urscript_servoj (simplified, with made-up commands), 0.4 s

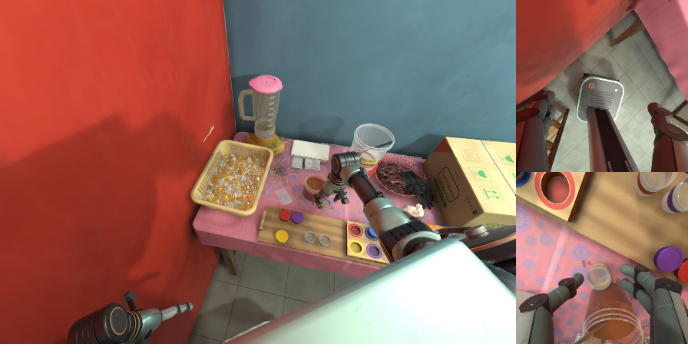R joints 13 27 64 27 -80 -98, 461 -464 68, 0 0 -100, 8 100 0, 51, tips 0 -35 146, 12 34 147, -12 34 147. L joints -29 -5 124 7 -92 98, 273 179 130, 6 -19 -98, 17 -97 19, 126, tips 0 75 145, 12 -74 147, -12 -74 147. Torso joints 858. Base. Camera 123 -29 863, 57 -23 -79, -37 -93 0
right: servoj([0.2276, 0.4790, 1.1139, 0.4700, -1.3895, -1.7017])
right: rq_move(151)
right: set_thumb([0.000, -0.035, 0.146])
right: set_index([0.012, 0.034, 0.147])
right: set_middle([-0.012, 0.034, 0.147])
left: servoj([-0.5097, -0.0864, 2.1651, 0.1144, -1.6003, 1.7102])
left: rq_move(0)
left: set_thumb([0.000, 0.075, 0.145])
left: set_index([0.012, -0.074, 0.147])
left: set_middle([-0.012, -0.074, 0.147])
set_torso([0.858])
set_base([0.000, 0.000, 0.0000])

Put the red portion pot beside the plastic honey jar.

right: servoj([-0.0047, 0.5170, 1.4617, 0.5216, -1.4703, -0.9895])
right: rq_move(150)
right: set_middle([-0.012, 0.035, 0.147])
left: servoj([-0.5071, -0.0865, 2.1630, 0.1139, -1.6012, 1.7105])
set_base([0.000, 0.000, 0.0001])
